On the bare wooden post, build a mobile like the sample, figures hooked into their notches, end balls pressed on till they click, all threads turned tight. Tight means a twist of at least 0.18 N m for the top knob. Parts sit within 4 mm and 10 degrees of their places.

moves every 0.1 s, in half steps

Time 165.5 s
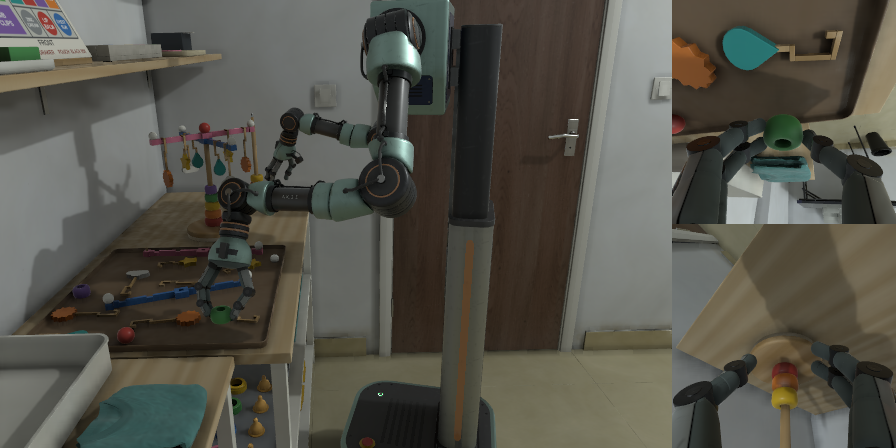C519 R448617709475594524438503421059t500461646i512537647m488538646e539572674 L439623485485587453597503474036t500527645i512473646m488474646e523564488

R569566443490500481500 L450444563513512524500
R569562443490500481500 L439444578517516531500
R564554450491500482500 L437442584518518534500
R550538460493500485500 L441436585520518534500
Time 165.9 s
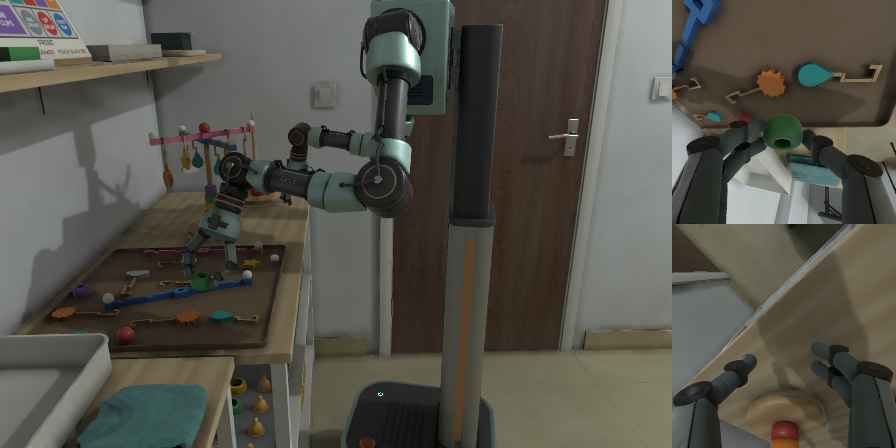C519 R462630697488598517439506421059t500461646i512537647m488538646e546576667 L426612500463586465590525466036t500527645i512473647m488474647e522566490

R532522475 L443430584519516536500
R514508490499500497500 L448424581517516536500
L456420578518516534500
L460410577517514536500
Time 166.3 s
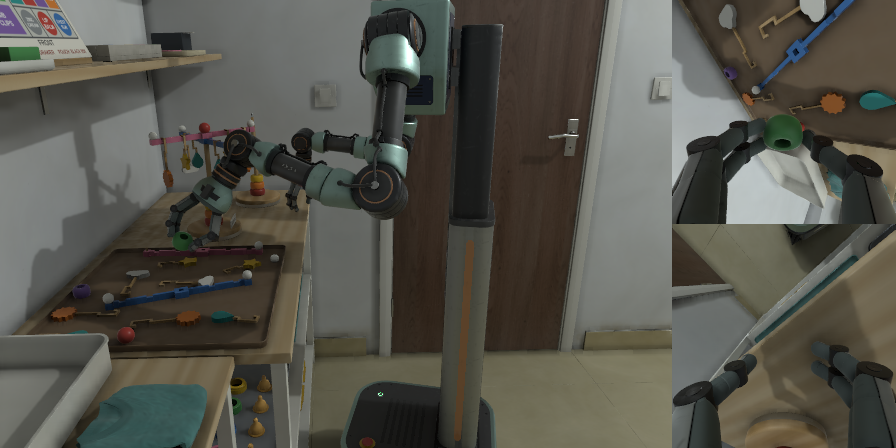C519 R466633694492598515439507421059t500461646i512537647m488538646e548576665 L414596518438577482576552461036t500527645i512473647m488474647e520569495

L465408575517514536500
L472404569517514536500
L477398566517514536500
L485398560515512535500
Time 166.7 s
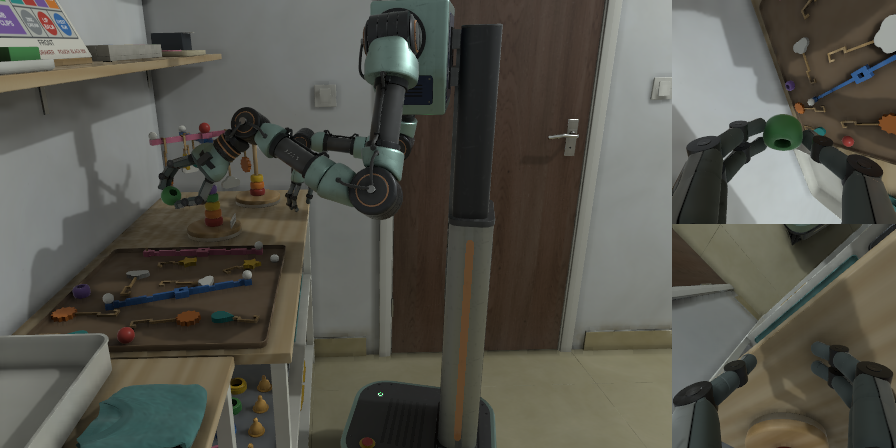C519 R466633694492598515439507421059t500461646i512537647m488538646e548576665 L407574534419559498555574462036t500527645i512473647m488474647e519571501

L490396558515512535500
L496390554517512536500
L501386551517512536500
L508392543515512535500
